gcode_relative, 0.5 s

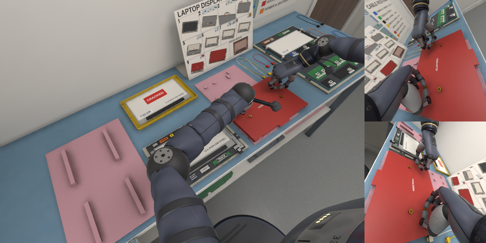R 485 -461 20, 3 5 -100, 52 85 6, 1, tips 18 34 106, 19 56 108, 7 45 63, -10 42 56, -22 42 51. L 488 -275 21, 3 -5 -100, -47 88 -6, 1, tips 18 -35 106, 18 -57 108, 7 -45 63, -10 -43 56, -22 -42 51. Base. Camera 216 185 634, 50 -30 -82, -57 -82 -5

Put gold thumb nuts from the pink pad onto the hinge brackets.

T1 G91 G1 X-12.9 Y52.8 Z12.0 A0.1 B-0.1 C16.0 S0.0
T2 G91 G1 X-11.2 Y68.6 Z11.7 A0.0 B-0.1 C6.7 S0.0
